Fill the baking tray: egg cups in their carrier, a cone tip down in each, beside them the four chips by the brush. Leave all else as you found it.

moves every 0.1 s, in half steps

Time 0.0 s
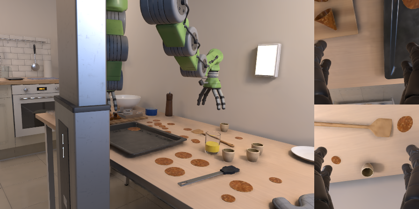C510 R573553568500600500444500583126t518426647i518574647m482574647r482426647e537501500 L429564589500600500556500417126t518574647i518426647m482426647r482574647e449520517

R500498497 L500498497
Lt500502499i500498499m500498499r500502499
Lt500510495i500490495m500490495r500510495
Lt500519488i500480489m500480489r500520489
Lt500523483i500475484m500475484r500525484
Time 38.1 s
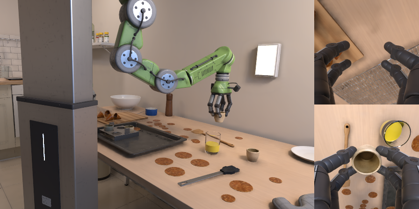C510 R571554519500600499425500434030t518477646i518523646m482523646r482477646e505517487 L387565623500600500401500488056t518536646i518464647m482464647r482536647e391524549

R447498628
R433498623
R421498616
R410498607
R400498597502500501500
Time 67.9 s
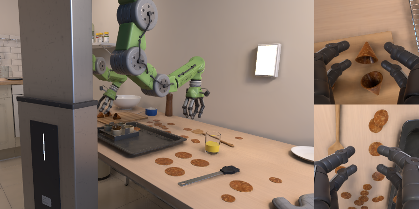C510 R548564551500600500425500434036t519474647i518525647m482526647r482474647e498522495 L408580635455585471446500584056t518536646i518464647m482464646r482535646e413505582

L487530490t500492500i500509500m500508500r500492500
L493514492t500498500i500502499m500501500r500499500
Lt500499500i500503499m500503500r500497500
Lt500499500i500502500m500503500r500497500
Li500503500
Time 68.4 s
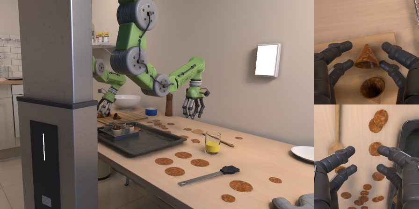C510 R548564551500600500425500434036t519474647i518525647m482526647r482474647e498522495 L407583634455585471446500584046t518531646i518469646m482469647r482531646e412508581

Lt500498500i500501500m500502500r500499500
Lt500495500i500505500m500500499
Lm500500499
Lt500495500m500500501
Lt500501500i500501500m500503500r500497500
Lt500502500i500499500m500503500
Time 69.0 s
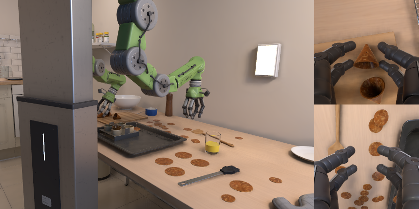C510 R548564551500600500425500434036t519474647i518525647m482526647r482474647e498522495 L407583634455585471446500584035t518525646i518475646m482469647r482531646e412508581

L497498498t500499500i500501500m500505500r500496500
Lt500498500m500504500
hold
L500498497m500504499r500496499
hold
L501482496
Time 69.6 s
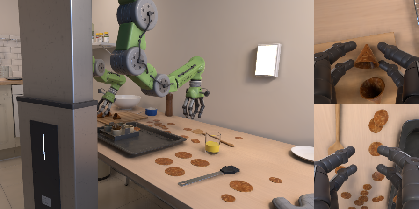C510 R548564551500600500425500434036t519474647i518525647m482526647r482474647e498522495 L407583634455585471446500584033t518525646i518475646m482471647r482530647e412508581

L503454492501500498500
L519444479509498492500
L541456453517494481500
L560470432523492470500e480534401
L572478419528490464500
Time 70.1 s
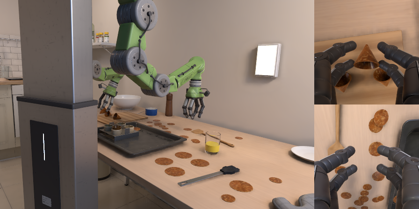C510 R548564551499600500425500434036t519474647i518525647m482526647r482474647e498522495 L415573627467592481444497583033t518525646i518475646m482471647r482530647e409511566

L581482411531490460500
L590484403533490457500
L595482399535488451500
L597484398536488450500
L598484396536488450500
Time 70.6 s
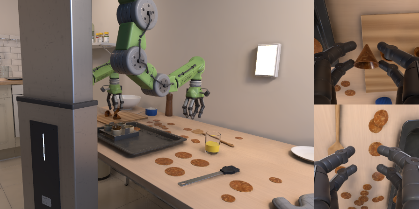C510 R548564551499600500425500434036t519474647i518525647m482526647r482474647e498522496 L440568604505599511435495576033t518525646i518475646m482471647r482530647e398521531

L595486399537488453500
L592486404535490454500
L575488419529492459500
L554490440522494469500
L531494466512498481500
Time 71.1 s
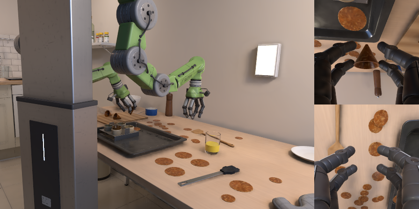C510 R548564551499600500425500434036t519474647i518525647m482526647r482474647e498522496 L461565583535585539427499569033t518525646i518475646m482471647r482530647e380525511

L514498485505500491500
hold
hold
hold
hold
hold
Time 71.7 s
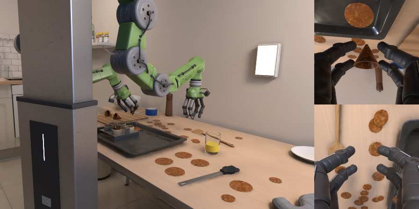C510 R548564551499600500425500434036t519474647i518525647m482526647r482474647e498522496 L463564581539583541427500569033t518525646i518475646m482471647r482530647e378525510

L497500500
hold
hold
hold
B497502497
B490508490
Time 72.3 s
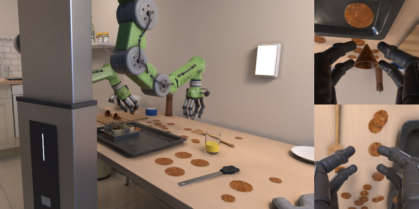C510 R548565550499600500425499434036t519474647i518525647m482526647r482474647e498522495 L463565581539583540428500569033t518525646i518475646m482471647r482530647e378525510

B480518479
B471527468
B463535460
B457540454
B453544449
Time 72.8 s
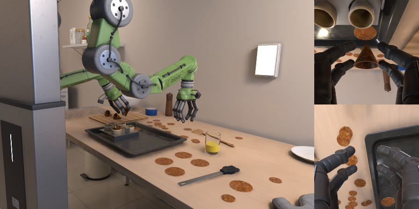C510 R532564526500600500417500444036t519474647i518525647m482526647r482474647e479522480 L453564568544583535437500578033t518525646i518475646m482471647r482530647e361525509

B452546447
B453545448
B456542451
B460537456
B467531464
